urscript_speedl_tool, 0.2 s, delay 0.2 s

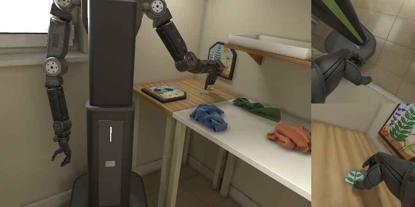R 374 490 1608, -21 98 4, 21 0 98, 31, tips 13 10 104, 13 69 106, 6 37 62, -8 34 55, -18 33 50. L -445 805 1108, -58 80 -19, -80 -60 -8, 40, tips 13 -13 104, 18 -66 105, 3 -66 106, -10 -66 102, -23 -68 92. Base. Camera 1335, 3 37 93, 100 -8 0

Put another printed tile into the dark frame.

speedl(in_tool([-0.007, 0.000, 0.059, 0.00, 0.00, 0.00]), a=5) # right
rq_move(158) # right
set_thumb([0.000, 0.000, 0.000]) # right
set_index([0.000, 0.000, 0.000]) # right
set_middle([0.000, 0.000, 0.000]) # right
set_ring([0.000, 0.000, 0.000]) # right
set_little([0.000, 0.000, 0.000]) # right
speedl(in_tool([0.000, 0.000, 0.000, 0.00, 0.00, 0.00]), a=5) # left
rq_move(128) # left
set_thumb([0.000, 0.000, 0.000]) # left
set_index([0.000, 0.000, 0.000]) # left
set_middle([0.000, 0.000, 0.000]) # left
set_ring([0.000, 0.000, 0.000]) # left
set_little([0.000, 0.000, 0.000]) # left
set_base([0.000, 0.000, 0.00])
